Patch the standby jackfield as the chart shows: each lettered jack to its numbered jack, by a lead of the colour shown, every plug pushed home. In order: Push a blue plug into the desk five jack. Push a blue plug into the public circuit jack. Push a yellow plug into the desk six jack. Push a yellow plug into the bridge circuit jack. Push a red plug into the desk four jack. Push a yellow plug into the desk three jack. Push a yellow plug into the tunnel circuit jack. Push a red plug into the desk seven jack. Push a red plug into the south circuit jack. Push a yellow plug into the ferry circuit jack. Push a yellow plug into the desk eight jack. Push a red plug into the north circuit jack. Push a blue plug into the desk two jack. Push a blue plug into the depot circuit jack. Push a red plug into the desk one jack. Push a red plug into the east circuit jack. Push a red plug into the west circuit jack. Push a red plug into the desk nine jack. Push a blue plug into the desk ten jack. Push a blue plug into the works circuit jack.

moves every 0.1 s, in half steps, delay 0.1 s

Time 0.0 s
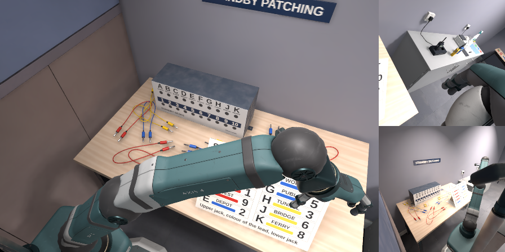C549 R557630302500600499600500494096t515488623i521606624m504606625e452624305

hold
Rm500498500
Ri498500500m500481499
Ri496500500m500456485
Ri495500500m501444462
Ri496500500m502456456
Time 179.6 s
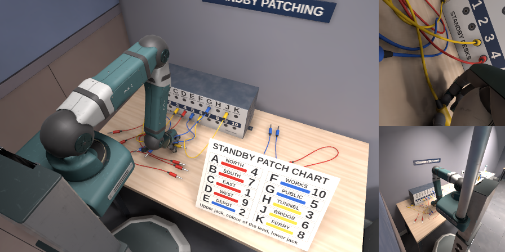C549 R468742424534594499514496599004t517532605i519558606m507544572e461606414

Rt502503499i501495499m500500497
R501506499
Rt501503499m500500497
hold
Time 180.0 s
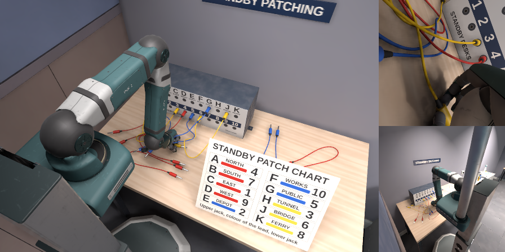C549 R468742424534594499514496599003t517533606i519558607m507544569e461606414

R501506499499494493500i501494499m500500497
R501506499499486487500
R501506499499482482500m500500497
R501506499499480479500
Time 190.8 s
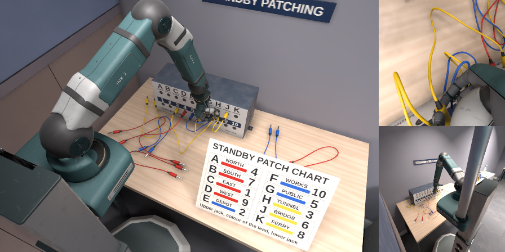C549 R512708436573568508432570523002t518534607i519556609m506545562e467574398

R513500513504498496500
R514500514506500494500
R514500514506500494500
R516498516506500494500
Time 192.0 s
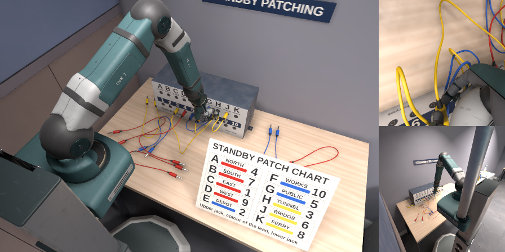C549 R512708437578560520437575520002t519533607i519556609m506543559e466573399

R524498516506500494500
R525498517506500492500
R525498517506500492500
hold
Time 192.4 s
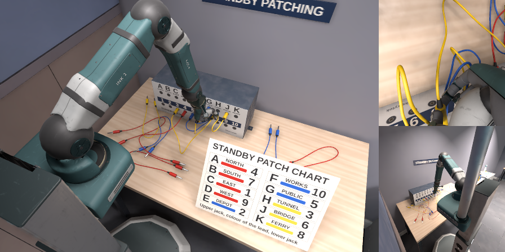C549 R512708438579556524439577520001t520533607i519556609m506543558e466574399

R528498517504502493500
R528498517506500492500
R528498517506500492500
R530498518506502492500
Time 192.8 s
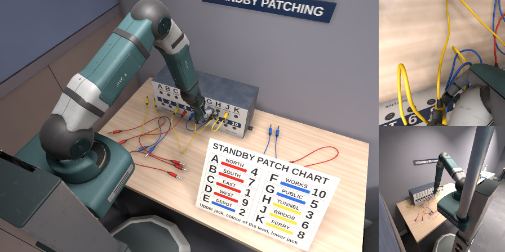C549 R512708438580554528441578519001t522533607i519556609m506542557e466574399

R531498517506502492500
R497504508497500500500 B500500500
hold
R504504507t498525483i505478483
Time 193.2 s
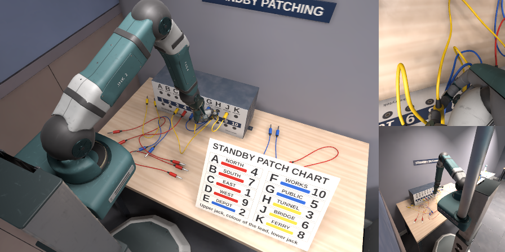C549 R511708439579553530441579517002t523531609i519554609m506542556e465574400

R507502507
R506502508
R492502511499500499500 B500500500
R492502511t498527482
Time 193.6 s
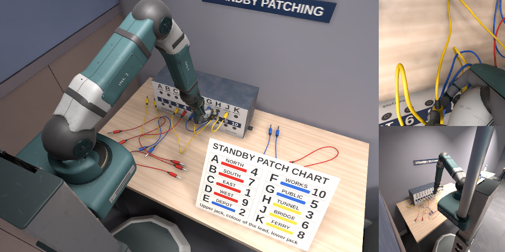C549 R511708439579554530440578517002t523531609i519554609m506542556e465574400

R494502509
R496502507
R494502509497506500500
hold
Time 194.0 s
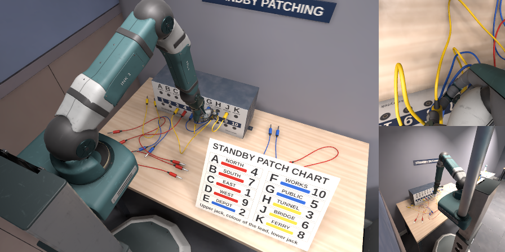C549 R511708439578554531440578516002t524531609i519553609m506542556e464573400

R494502509499508501500
R494502509499510501500
R494502509499508501500
R496502507 B500500504
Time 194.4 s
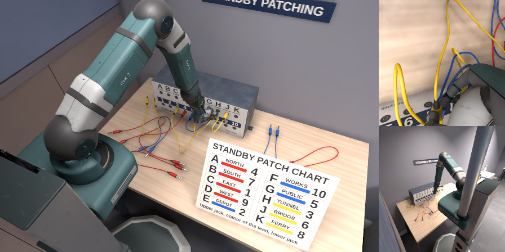C549 R511708439578556529439577516002t524531609i519553609m506542556e464573400

R496502507499508501500
R496502507499510501500
R496502507497510503500t497529480i505479482
R497500506
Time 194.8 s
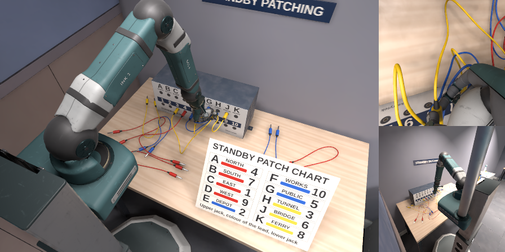C549 R510708439577557528438577516002t524530610i519553609m506542556e464573400

R497500506499510501500
R497502506499510501500
R497500506497510503500
hold
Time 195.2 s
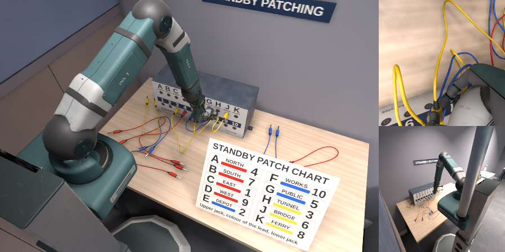C549 R510708439577559525437576516002t523530610i519553610m506542556e465573400

R499500504499510501500
R499500504499510501500
R499500504497510503500
hold
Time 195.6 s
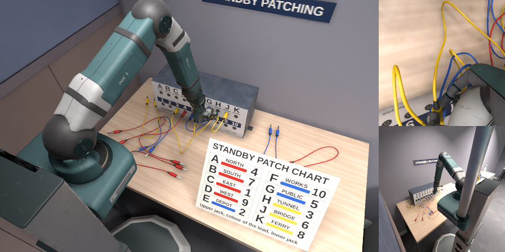C549 R510708438577560524436575516002t523530610i519553610m506542556e465573400

R499500504499510504500
R500500503
R500500503499510504500
R500500503499512504500
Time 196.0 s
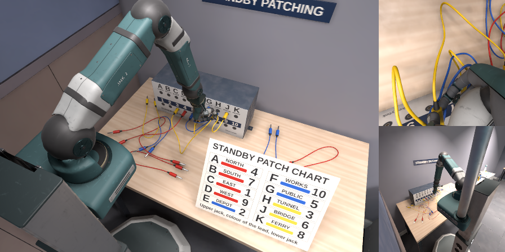C549 R510708438576561522435575516002t522530610i519553610m506542556e465573400

R500500503
R501500501500510503500
R501500501499510504500
R501500501499510504500
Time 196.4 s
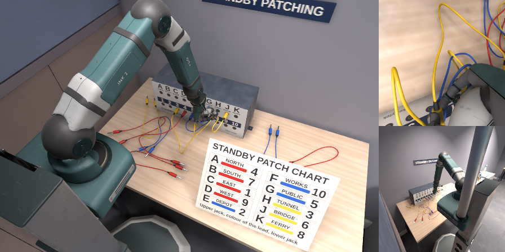C549 R510708438576562520435574517002t521530610i519553610m506542556e465573399

R501500501499512504500
R501500501
R501500501499510504500
R503500500499510504500
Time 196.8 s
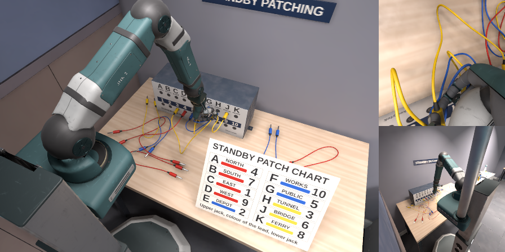C549 R510708438575564518434573517002t521530610i519553610m505542557e465573399

R503500500499510504500 B500500500
Ri506478481
hold
hold
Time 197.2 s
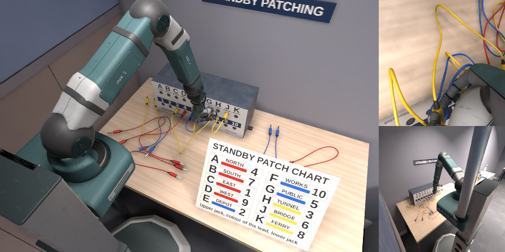C549 R510708438574565516433572518002t522531610i519554610m506543558e465573399

hold
hold
hold
R504500490500504500500t499528481i505478482
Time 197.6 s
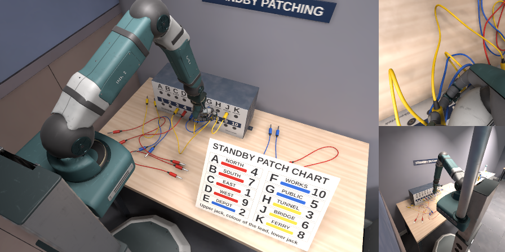C549 R510708437574565515433572519002t522531609i519554610m506543559e465573399

R501500479t499526483i505480484
R496502468500506500500t499525484i505481485
R490502459t499524485
R488498458500504500500t500523486i505482486
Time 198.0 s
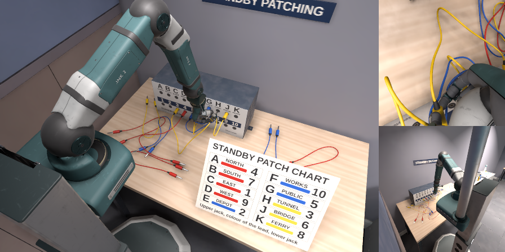C549 R509708433575565513434572521003t520531609i518554610m507545562e466572398

R488494458499504501500t500521488i504483488
R486482460499504501500t500522487i504482487
R484472465
R484468468500502500500t501521488
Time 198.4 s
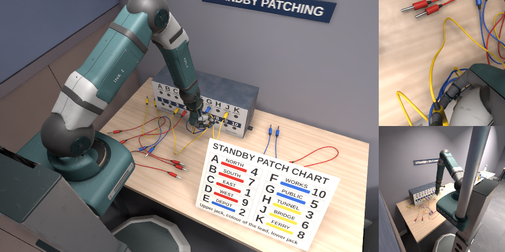C549 R506706425575565511434572522003t519532609i518555610m507545563e466568395

R486472472500502500500t501517491i503485490
R493482484t501515492i503487491
R499494496t500512494i502489493
R500500500
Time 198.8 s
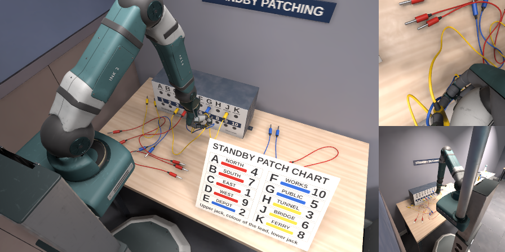C549 R503701420575565510434572523004t518532609i518555610m507545563e463561391

hold
hold
hold
hold
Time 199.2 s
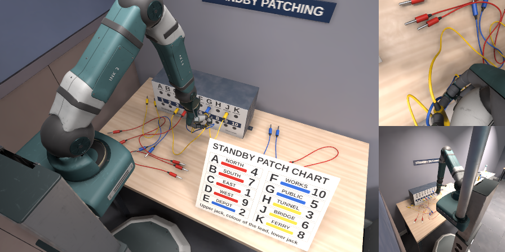C549 R503701420575565510434572523004t517532608i518556610m507545563e463561391

hold
R484504490494490503500
R467508482487480504500i502489494
R452514475482470507500t501511495
R445524471479464510500i502490494
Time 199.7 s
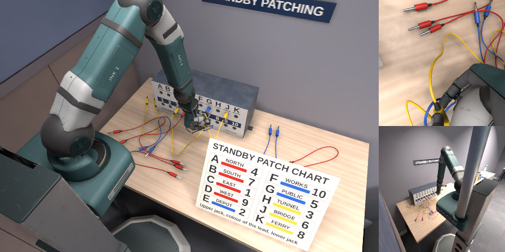C549 R500702418573567512432572515004t517532608i518556610m507545563e463561391

R449544478479464513500
R457562486479466513500
R467574493482468513500
R476576496486472511500
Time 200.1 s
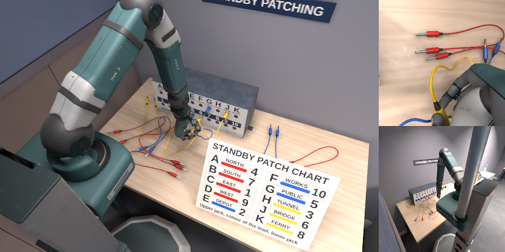C549 R489711414563575519426566485004t517532609i518556610m507545563e463566396

R483566497490478507500t501512494i502489493
R487556499494486506500t501513494i502488493
R492546500497492503500t502514493i503487492
R496538499499496501500t501510495i502490494
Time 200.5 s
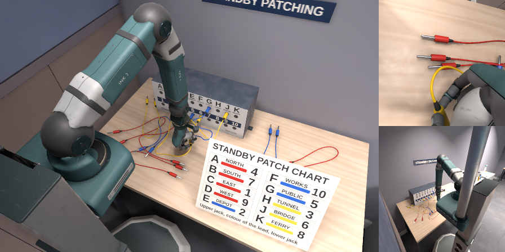C549 R485726413555581523426559468004t517532608i519556610m507545563e466579402

R499534499
R500532500
R500528500
R499524499
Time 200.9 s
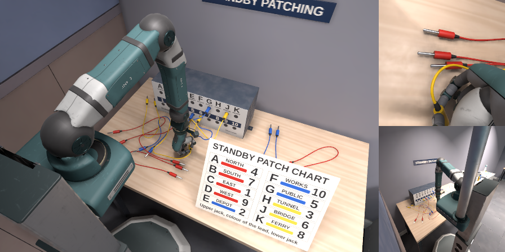C549 R484734414554581523426559466003t516532608i520556611m507545563e468587405

R500516500
hold
hold
Rt502511495
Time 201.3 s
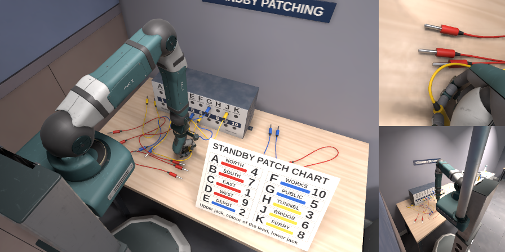C549 R484737413554581523426559466003t517532608i520556610m507545563e468590405

Rt502508497i500492496
Rt501503499i500497499
Rt500499500i500501500
Rt500496501i501503500
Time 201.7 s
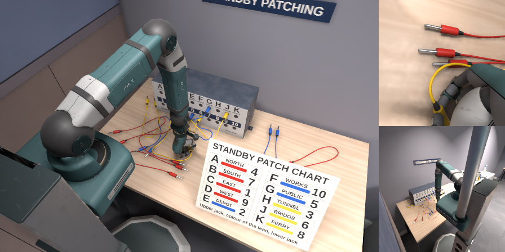C549 R484737413554581523426559466004t517532608i520556611m507545563e468590405

Rt499494500i500505499
Rt499490499i499514497m500499505
Rt500494499i498511497m500499506
Rt501500498i498506498m500500507
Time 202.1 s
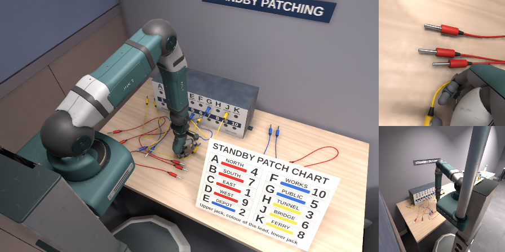C549 R484737413554581523426559466016t517524608i520565609m507544565e468590405

Ri499503500m500500506
Rt500503499i498501500m500500505
Rm500499504
Ri498501500
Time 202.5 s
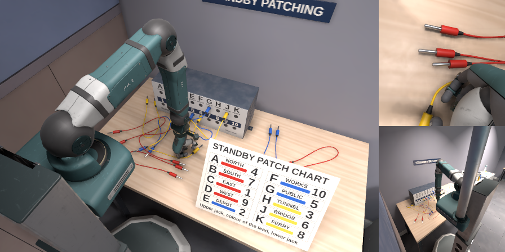C549 R484737413554581523426558466016t517525607i518568607m507544572e468590405

Ri498501500
hold
hold
R500476500
R500450500i499501501
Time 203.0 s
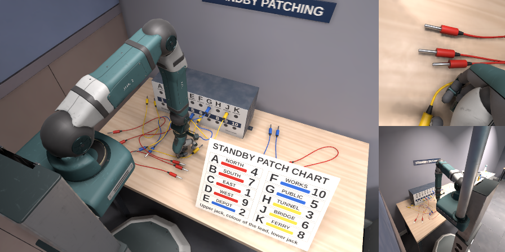C549 R484737413554581523426558466015t517526607i517568607m507543574e468590405

R500424500
R501408499i500499500
R503402500500506500500
R504408501503516497500
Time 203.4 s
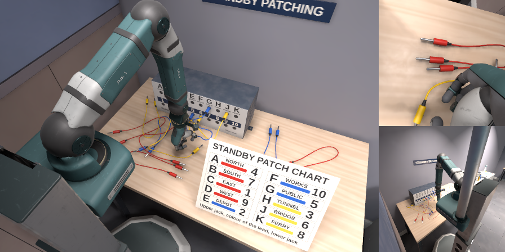C549 R484719413554581523426559467015t517526607i517568608m507543574e465576401

R504438501506532494500
R506472500510546493500
R507494501513552493500
R507500499514554494500
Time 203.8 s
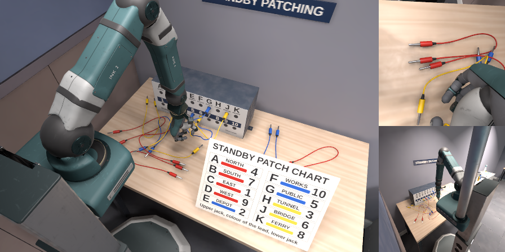C549 R485708413562578512423563490015t517526607i517568608m507543574e461564396

R506500497513554496500
R507498499514554497500
R507500501516554496500
R506500500517554497500
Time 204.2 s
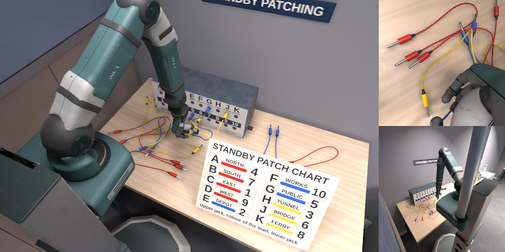C549 R487708412566575494429565528015t517526607i517568608m507543574e461564395

R506500497517552500500
R506500497517552500500
R507500499518552501500
R507498499518552501500
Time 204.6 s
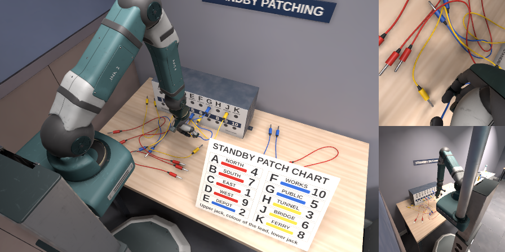C549 R488708411560577478447559561015t517526607i517568608m507543574e462563394

R507498499521552501500
R507500499521552501500
R506500497521550504500
R506500497521550504500
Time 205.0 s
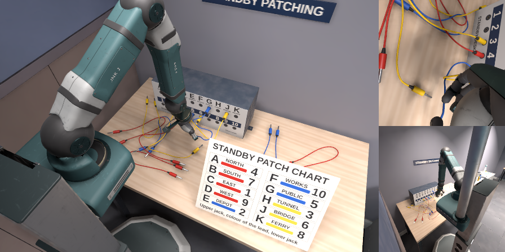C549 R489708410549582469475547584015t517526607i517568608m507543574e464563393

R507500499524550504500
R507500496524550504500
R507500496524550507500
R507500496524550507500
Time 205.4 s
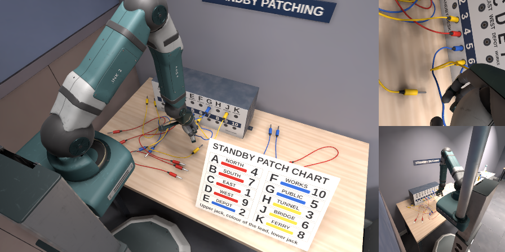C549 R490708409533589468508531595015t517526607i517568608m507543574e466564391

R507500496527548507500
R506500494527548507500
R507500496528548508500
R507500496528546508500
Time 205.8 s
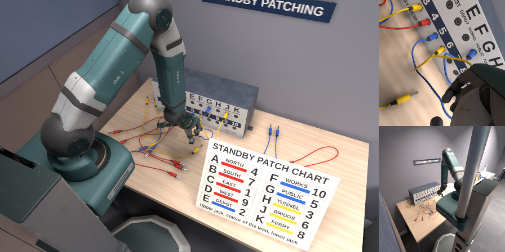C549 R491708409517596477541514590015t517526607i517568608m507543574e468565390

R506500494530546507500
R506500494531546508500
R507500496531544508500
R507500496530540510500
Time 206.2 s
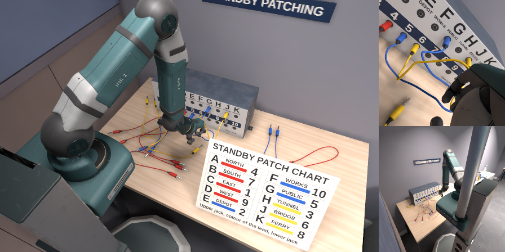C549 R492709409506600495569499572015t517526607i517568608m507543574e471567389

R504500496520526506500
hold
hold
hold
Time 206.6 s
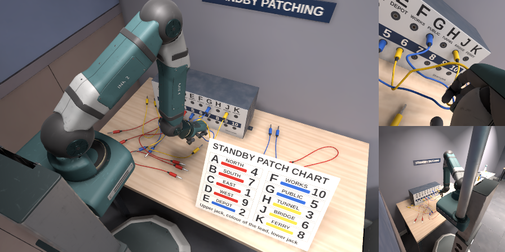C549 R492709409503600506580494560015t517526607i517568608m507543574e474570388

hold
R501500499511514503500
R501500499514518506500
hold
hold
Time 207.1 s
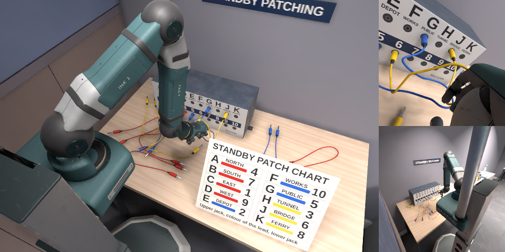C549 R492709409501599512584492554015t517526607i517568608m507543574e474571388

R507522510493490496500
R514548523483478494500
R522578538473464493500
R526594545469456492500
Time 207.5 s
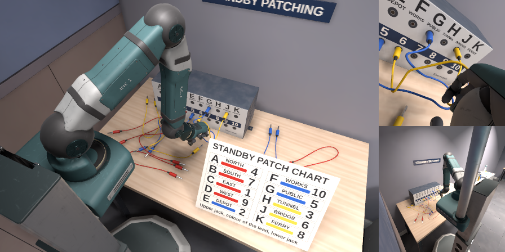C549 R494714411502600507580494560015t517526607i517568608m507543574e476575390

R523582539473460490500
R516558530482470493500
R507530516490484496500
hold
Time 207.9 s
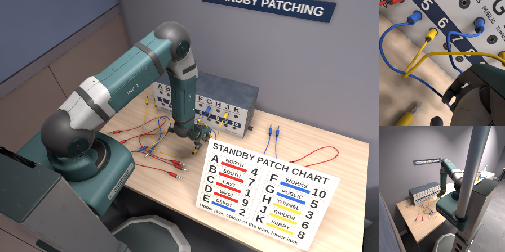C549 R499731418509599488560504580015t517526607i517568608m507543574e477589396

R499500501500500500500
hold
Rt501505500i501495500
hold
hold
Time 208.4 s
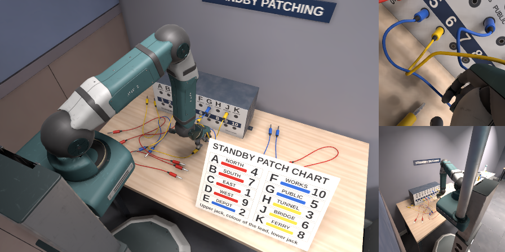C549 R499732419510599487558505581014t517526607i517567608m507543574e477590397

Ri500495500
Rt500502499i500495500
Ri500495500
Rt500503500i501495500
